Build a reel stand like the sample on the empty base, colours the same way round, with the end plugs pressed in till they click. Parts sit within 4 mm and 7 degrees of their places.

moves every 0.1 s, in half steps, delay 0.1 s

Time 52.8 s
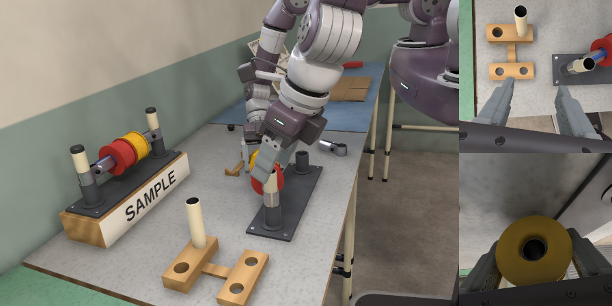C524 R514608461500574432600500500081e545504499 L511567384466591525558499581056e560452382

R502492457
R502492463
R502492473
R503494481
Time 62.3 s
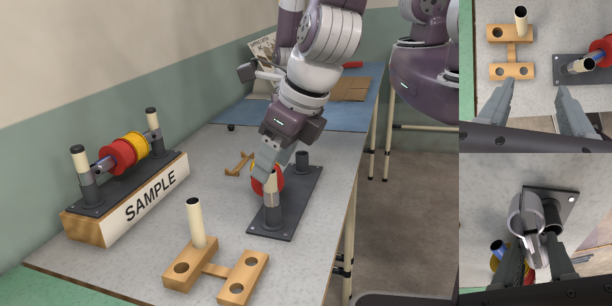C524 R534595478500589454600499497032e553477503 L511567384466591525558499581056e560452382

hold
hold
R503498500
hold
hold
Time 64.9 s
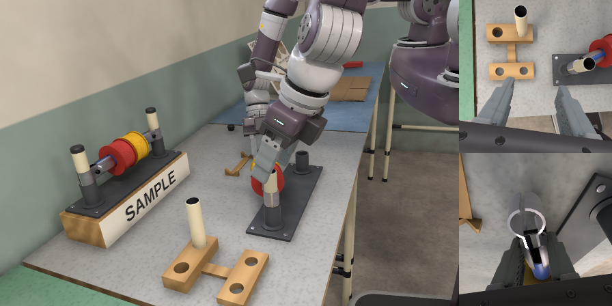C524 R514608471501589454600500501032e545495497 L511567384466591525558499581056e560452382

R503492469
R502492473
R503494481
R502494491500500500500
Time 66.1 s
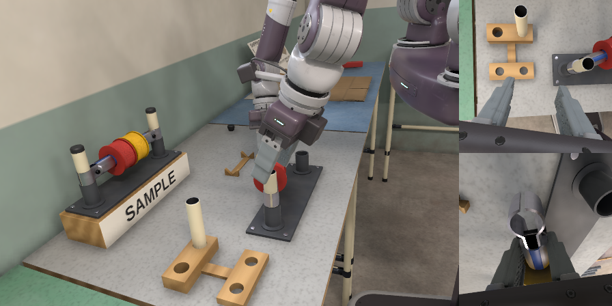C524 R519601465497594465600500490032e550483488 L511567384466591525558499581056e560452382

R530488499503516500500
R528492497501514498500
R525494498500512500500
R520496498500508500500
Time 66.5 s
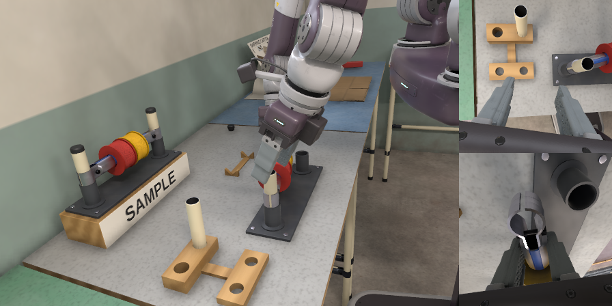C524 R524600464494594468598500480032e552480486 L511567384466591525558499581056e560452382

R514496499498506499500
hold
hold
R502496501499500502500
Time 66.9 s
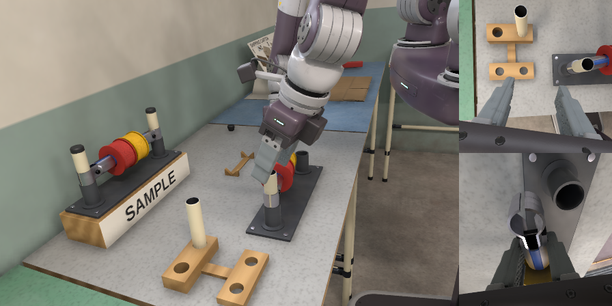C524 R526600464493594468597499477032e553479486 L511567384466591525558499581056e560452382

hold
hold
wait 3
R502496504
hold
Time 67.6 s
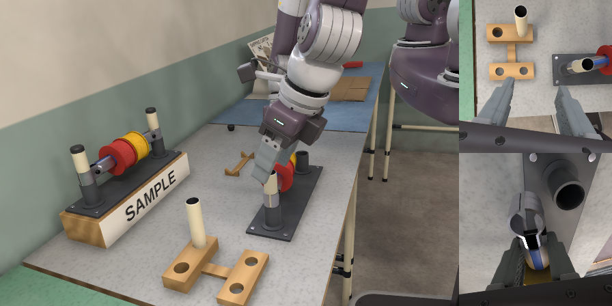C524 R526600464493594468597499477032e553479486 L511567384466591525558499581056e560452382

hold
hold
R510496498497506500500
R519496495497510500500
R528496492499514502500
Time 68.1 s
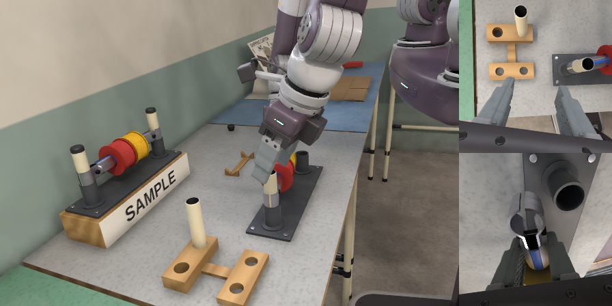C524 R527600464492594468597499474032e553479486 L511567384466591525558499581056e560452382

R533496491499518502500
R533496491497518500500
R529496493498514499500
R521498497498510499500e503498490
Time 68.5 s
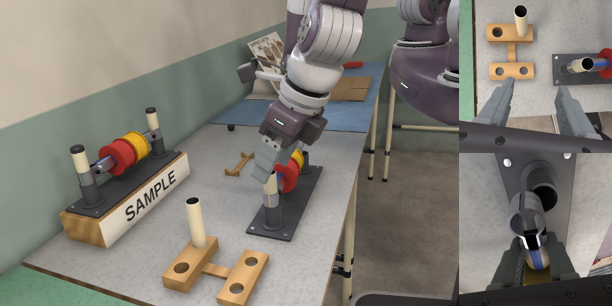C524 R533599462488594469593500463032e557477483 L512567384466591525558499581056e560452382

R513502500e499502494
R507504501e498506496
R504502501e500506497
Re500502497
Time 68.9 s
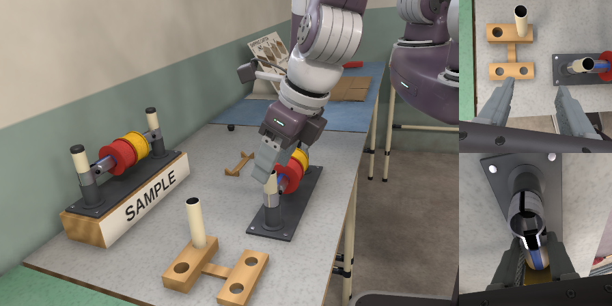C524 R535601461488594469592499460032e557478482 L511567384466591525558499581056e560452382

R502498501500502500500
hold
hold
R502498501499500502526 L485496508
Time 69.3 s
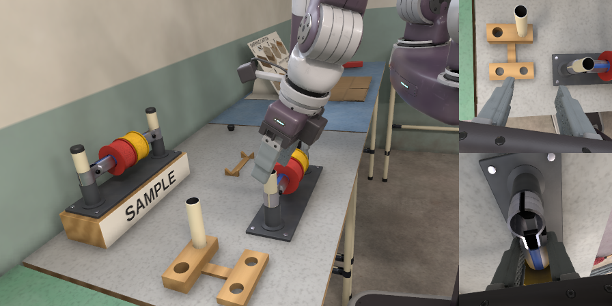C524 R535601461488594469591499459032e556478482 L511567384466591525558499581056e560452382

R502496501 L467494514502500501500
R505478504500500500500 L455494517502502501500
R506456508 L449496517500504503500
R506430521500504500500 L442498519
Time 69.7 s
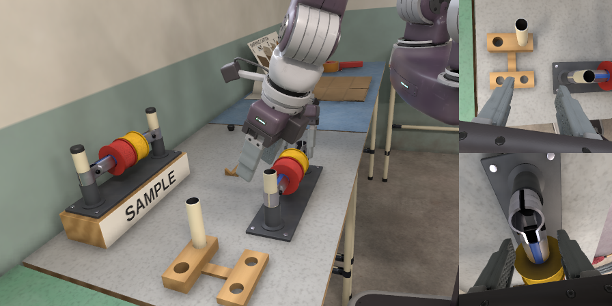C524 R535596461487594469591499459058e558474483 L502566387466590526559499580056e556454384

R505412535499508502500 L438504524502504504500
R504408555499512502500 L429512526502504504500
R502412569497514500500 L421524526502504504500
R502422582497514500500 L420538527500504503500
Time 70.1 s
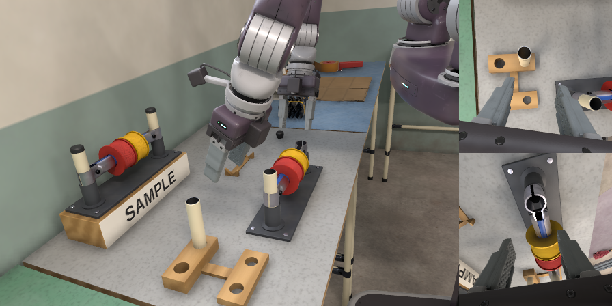C524 R535578472483594469588500452058e568458491 L488570392465590528562499579056e547461386

R503434591497514500500 L427546525500504503500
R502448601498516499500 L446540518
R501460608500516500500 L467530512
R502478611500516500500 L485514506500500503500
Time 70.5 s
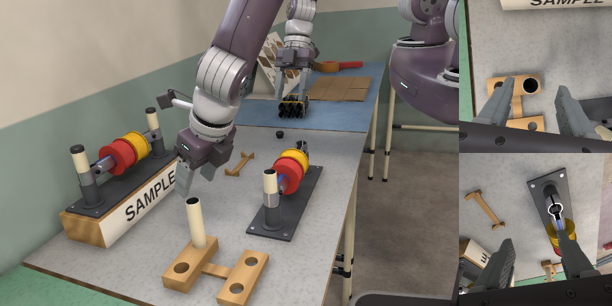C524 R535566491479593469582500443058e577450504 L475579396466589529563499577056e538472388

R503492606500516500500
R502504585500514500500 L503498500500500503500
R501510558500512500500 L503498500
R501508530
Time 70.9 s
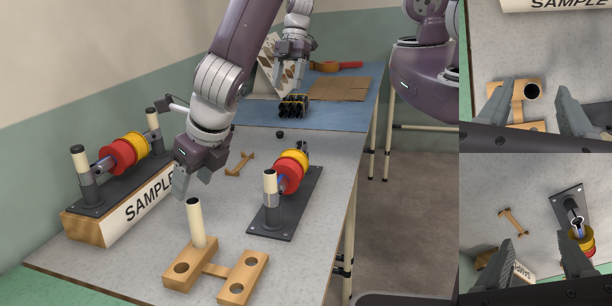C524 R535566509476592470576499435058e578451514 L475579396465589529563500577056e538473388

hold
hold
hold
hold
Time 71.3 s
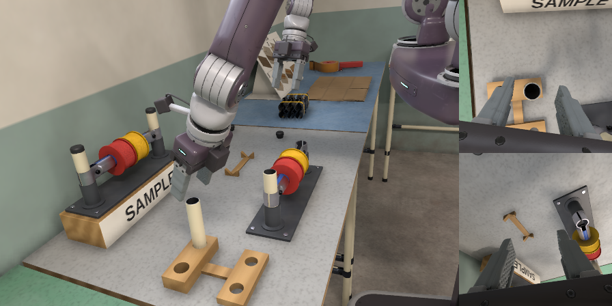C524 R535566510476593471575499434058e578451515 L475579396465589529563500577056e538473388

hold
L499508502
L496518502500502500500
L496532502
L495542503
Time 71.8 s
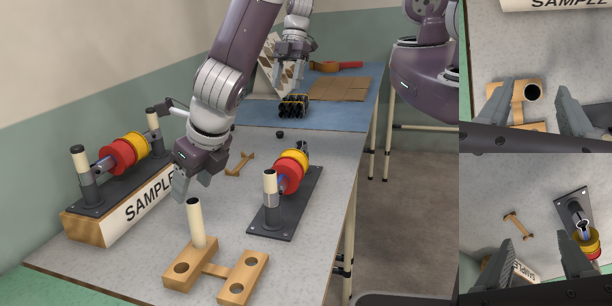C524 R535566510476593471575499434058e578451515 L474582397465589529564500577056e536476388

L496546505
L496546505
L497536503
L497524503
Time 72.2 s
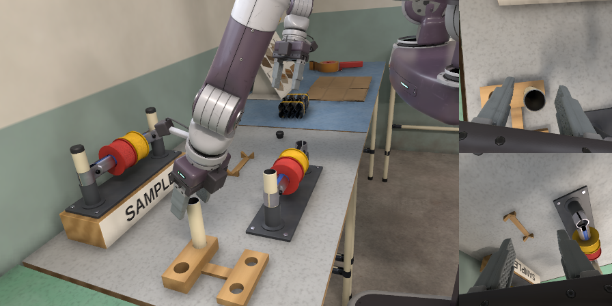C524 R535566510476593471575499434058e578451515 L473592397465589530564500577056e532484388

L500510503
hold
L503498500
hold
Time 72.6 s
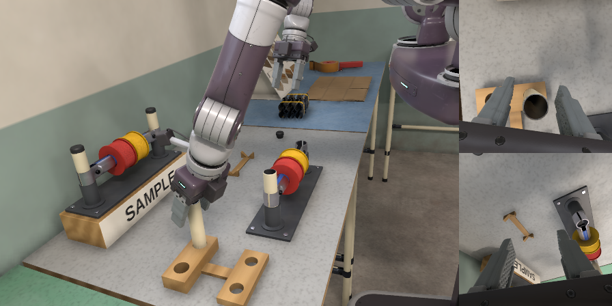C524 R535566510476593471575499434058e578451515 L472594398465589529564500577056e531485388

hold
hold
L503498500500500500460
L503498500500500500460
L503498500500500500460
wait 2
L502498501500500500460
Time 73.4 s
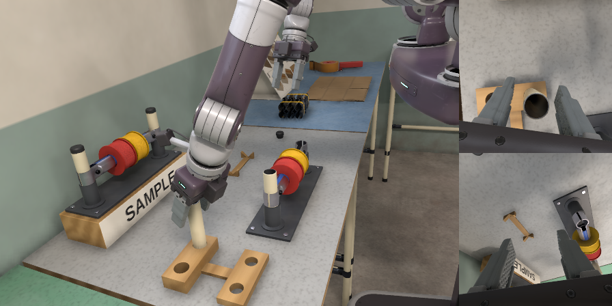C524 R535566510476593471575499434058e578451515 L472594398465589529564500577028e531485388

L502498501500500500490
L502498501500500500490
L503486500500500500490
L503464500
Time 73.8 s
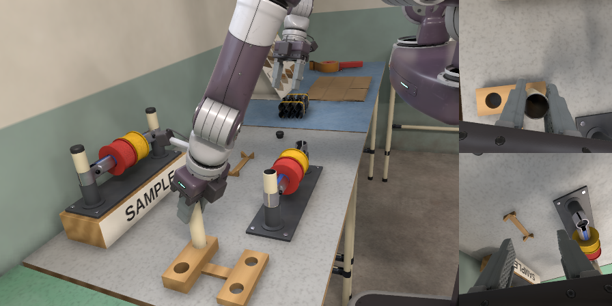C524 R535566510476593471575499434058e578451515 L472594398465589529564500577027e532485388

L506440505500502500500
L514418514500504500500
L527408527500510500500
L544408544500516500500
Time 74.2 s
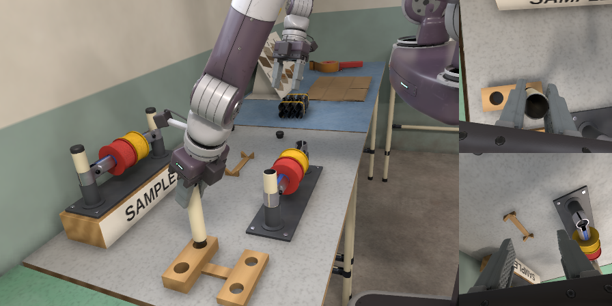C524 R535566510476593471575499434058e578451515 L474581399465589530565500576027e537473390

L557416560500518500500
L565422569500518500500
L571432575501518498500
L574440577501518498500
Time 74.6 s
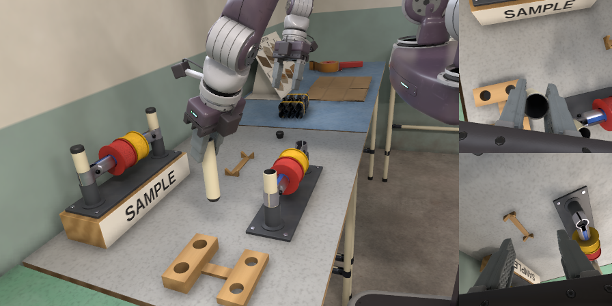C524 R535566510476593471575499434058e578451515 L485564411468589533574501567027e549457397

L576448581501518498500
L579456584501518498500
L582468586501516498500
L583478588501516498500
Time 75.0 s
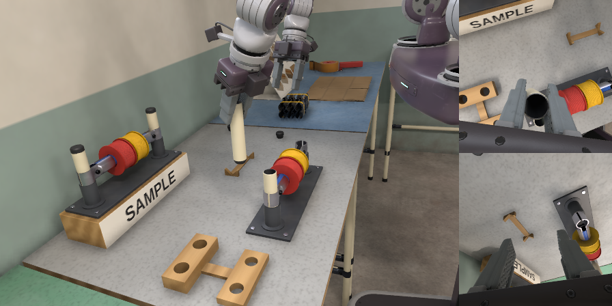C524 R535566510476593471575499434058e578451515 L501554428473589537581501558027e561447405

L585488589501516498500
L585496589501518498500
L583510588503518500500
L582522586503516500500
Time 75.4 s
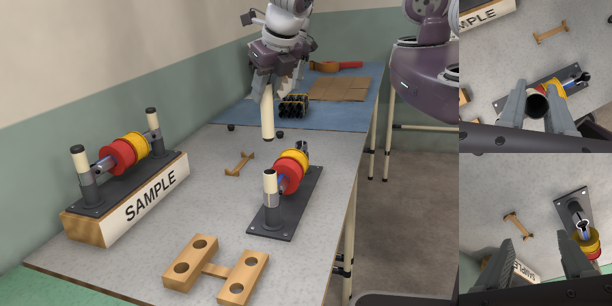C524 R535566510476593471575499434058e578451515 L518553446477589540587501549027e570444413

L578534581502516501500
L575546576500516500500
L564548561501514498500
L545542543501512498500
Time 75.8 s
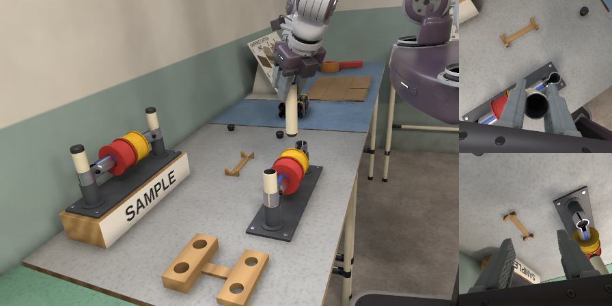C524 R535566510476593471575499434058e578451515 L534561462482589542592501539027e571448423

L528528523
L514514509500504500500
hold
hold
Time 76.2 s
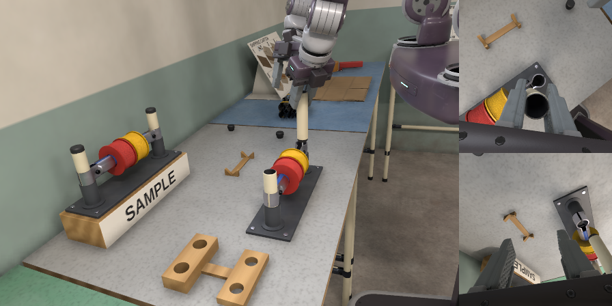C524 R535566510476593471575499434058e578451515 L538566466484589543594500534027e570451426

hold
hold
L503498497
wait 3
L503500513
L504504527502500501500
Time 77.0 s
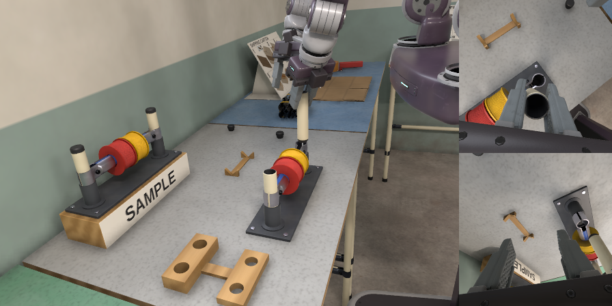C524 R535566510476593471575499434058e578451515 L538566467484589543594500534027e570451426

L503506537
L503510537
L504512527
L504512514
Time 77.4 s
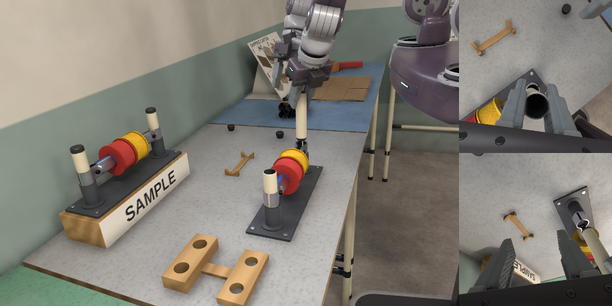C524 R535567510476593471575499434058e578451515 L539569474484589543594500534027e570454431

L502512504
L501514498e488512508
L501514498e486512507
L501516498e489514507
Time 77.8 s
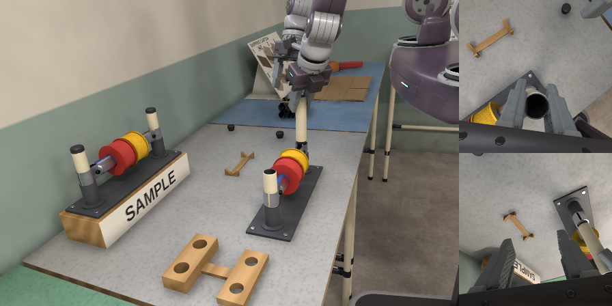C524 R535566510476593471575499434058e578451515 L539572475484589543594500534027e568456433

L501518498e489516507
L503522497
L503532497
L504542498
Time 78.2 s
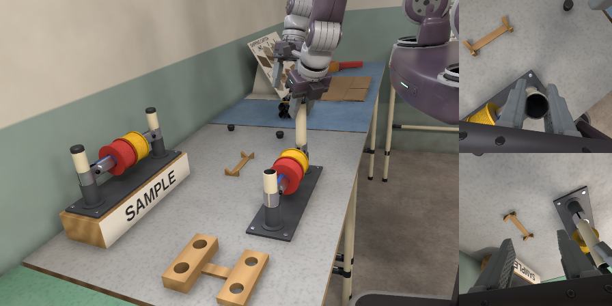C524 R535566510476593471575499434058e578451515 L539577475484589543594500534027e566461434

L503546497
L504548495
L501550496
L501542496
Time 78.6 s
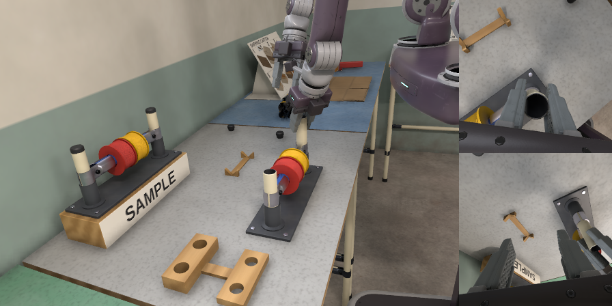C524 R535566510476593471575499434058e578451515 L539587475484588544594500534027e563469437

L501532496
L501522496
hold
hold
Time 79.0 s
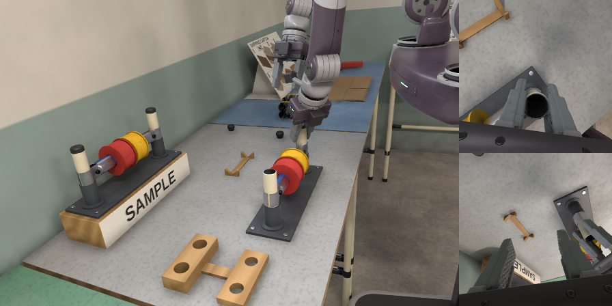C524 R535567510476593471575499434058e578451515 L539592475484589544594500534027e561474439

L502500494
hold
L501498498500500500500
hold
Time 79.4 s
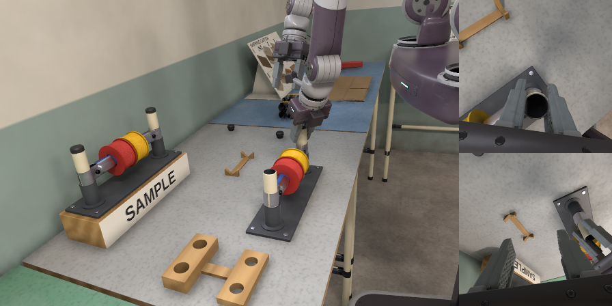C524 R535567510476593471575499434058e578451515 L539592475484588544594500534027e561474439

hold
hold
R502498510506488505500 L501498498500500500529
R501498524514472514500 L501496496
